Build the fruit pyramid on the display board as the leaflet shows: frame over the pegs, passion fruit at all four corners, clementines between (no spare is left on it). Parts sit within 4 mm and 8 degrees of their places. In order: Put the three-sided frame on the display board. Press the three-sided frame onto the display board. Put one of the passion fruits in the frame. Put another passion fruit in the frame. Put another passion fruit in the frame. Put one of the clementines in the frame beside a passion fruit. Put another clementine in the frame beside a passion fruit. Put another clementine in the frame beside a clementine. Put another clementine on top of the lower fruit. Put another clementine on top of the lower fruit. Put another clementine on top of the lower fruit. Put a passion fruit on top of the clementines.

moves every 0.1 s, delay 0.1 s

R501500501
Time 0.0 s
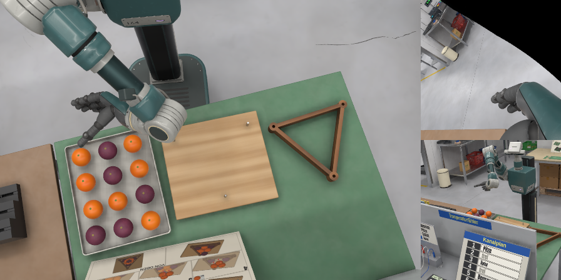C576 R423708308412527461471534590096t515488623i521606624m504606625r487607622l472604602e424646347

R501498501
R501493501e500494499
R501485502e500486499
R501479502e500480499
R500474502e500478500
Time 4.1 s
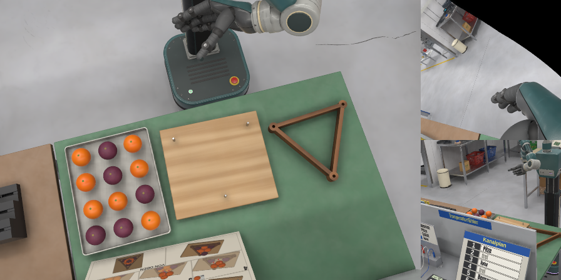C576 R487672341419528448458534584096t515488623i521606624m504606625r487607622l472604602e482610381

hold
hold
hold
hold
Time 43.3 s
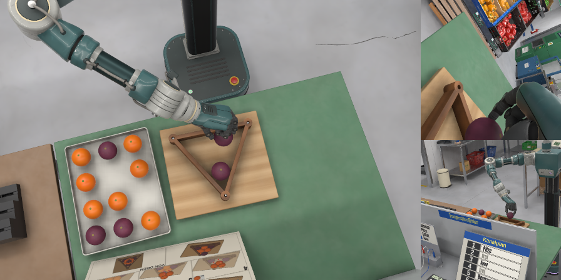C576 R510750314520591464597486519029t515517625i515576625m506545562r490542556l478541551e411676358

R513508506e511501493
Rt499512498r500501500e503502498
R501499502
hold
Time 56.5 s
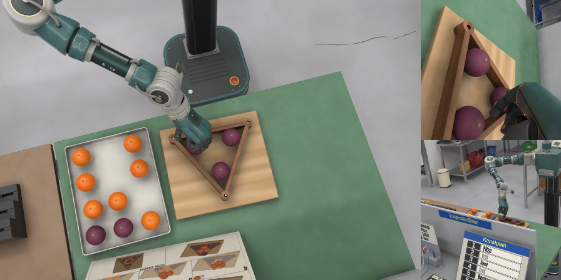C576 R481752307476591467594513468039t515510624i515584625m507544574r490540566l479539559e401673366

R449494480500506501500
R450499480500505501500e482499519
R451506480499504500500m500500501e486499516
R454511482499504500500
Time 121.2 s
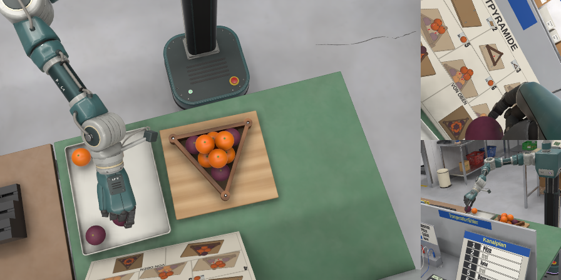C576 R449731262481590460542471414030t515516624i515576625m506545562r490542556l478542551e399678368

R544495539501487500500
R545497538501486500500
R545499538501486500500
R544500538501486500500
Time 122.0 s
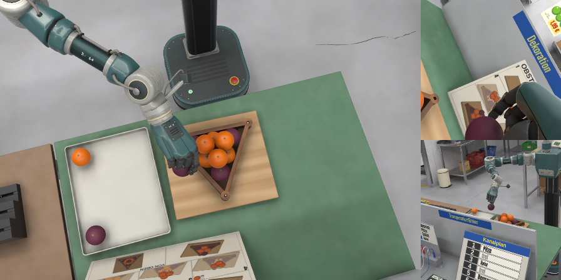C576 R485729292498590457572472437030t515516624i515576625m506545562r490542556l478542551e399677368

R541508536501494500500
R533511528
R522512518
R510508509
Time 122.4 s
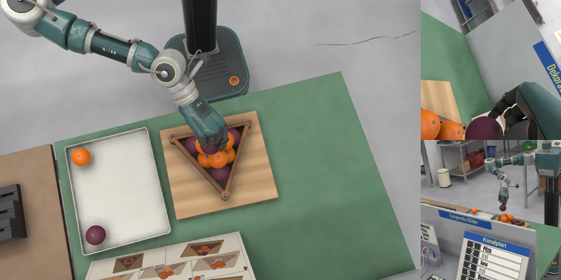C576 R500733304501591459577473442030t515516624i515576625m506545562r490542556l478542551e405681363

R503502504
hold
hold
R501506501
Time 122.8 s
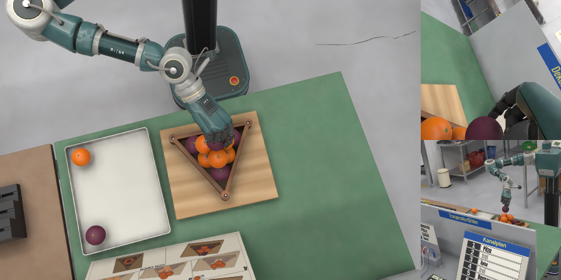C576 R502734306501591459577473442030t515516624i515576625m506545562r490542556l478542551e405682363

R501512501
R501517502e500506500
R500516501e501506500
R500513501e501505500
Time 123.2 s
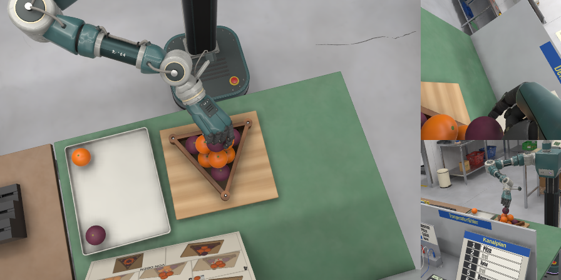C576 R502740306501591459577473442030t515516624i515576625m506545562r490542556l478542551e405684363

R501509502
R502505502
hold
hold
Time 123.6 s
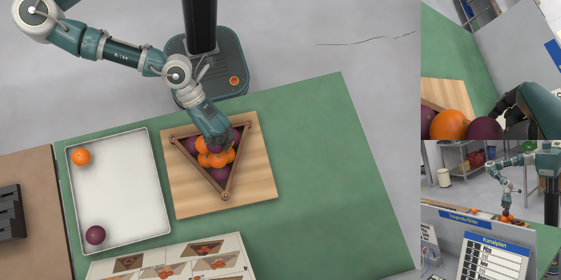C576 R502743306501591459577473442030t515516624i515576625m506545562r490542556l478542551e406685363

hold
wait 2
Rt501509499i500491499
Rt500503500i500497500
Rt500499500i500501500
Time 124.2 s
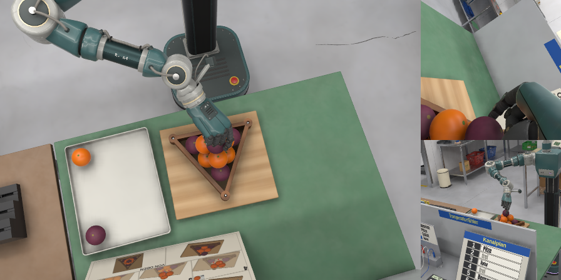C576 R502743306501591459577473442031t515515624i514577625m506545562r490542556l478542551e406685363

Rt500499500i501501500
Rt500498500i500502500
Ri500501500
Ri500501500
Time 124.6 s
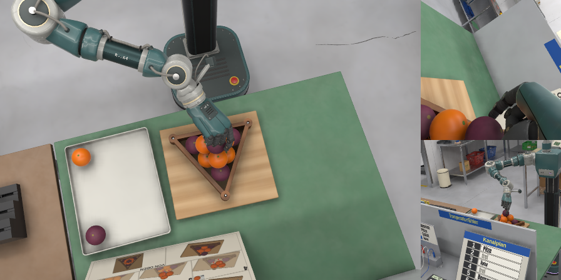C576 R502743306501591459577473442035t515513624i515579625m506545562r490542556l478542551e406685363

hold
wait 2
R500498501
R500491501
R500481502t500497500i500503500
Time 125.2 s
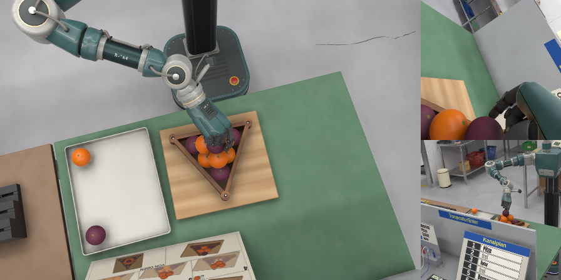C576 R502742306501591459577473442035t515512624i515580625m506545562r490542556l478542551e406685363

R500467505t500492500i500509500m500499505r500500503l500500503
R498458510t500490500i500511500m500498507r500499504l500499503
R493458522i500508500m500498507r500500505l501498506
R488465534m500500506r500500504l500499503e481482516
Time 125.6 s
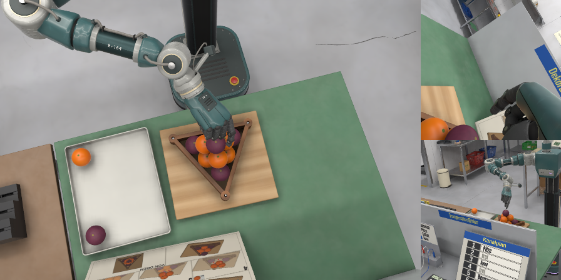C576 R500727309501591459577473442049t515503624i515590626m506543569r490542560l478540555e402679365

R485475543m500500505r500500503l500500503
R485482545r500500502l500500502
R488489538r500500502
R492493527
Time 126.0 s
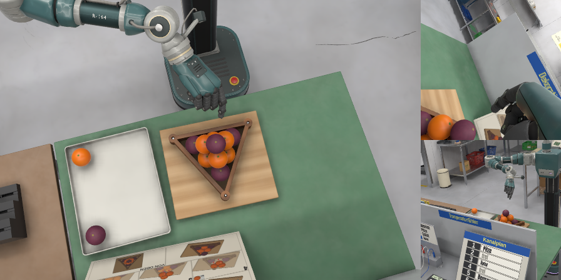C576 R494719326502591458577472442051t515502624i515591626m506543574r490542564l478540558e394675373

R496497514r500499501l501500501
Rr500499501
hold
Rr500499501l500499501
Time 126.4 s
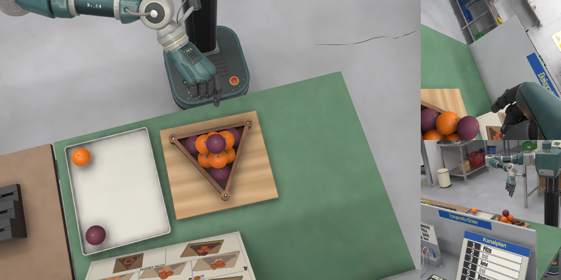C576 R493718329501591459577473442051t515502624i515591626m506543574r490541565l479540559e392675375

hold
hold
hold
hold
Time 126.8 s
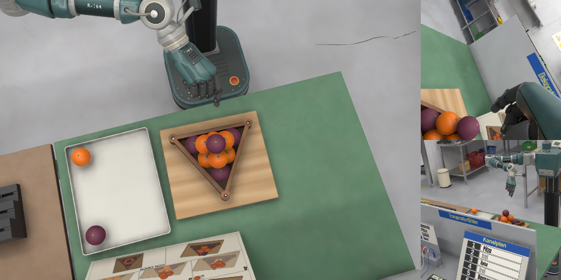C576 R493718329501591459577473442051t515502624i515591626m506543574r490540566l478539560e392675375

hold
hold
hold
hold
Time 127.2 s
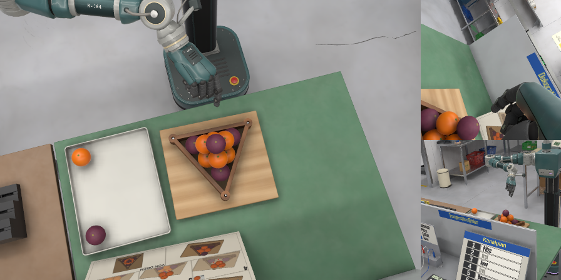C576 R493718329501591459577473442051t515502624i515591626m506543574r490540566l478539560e392675375

done
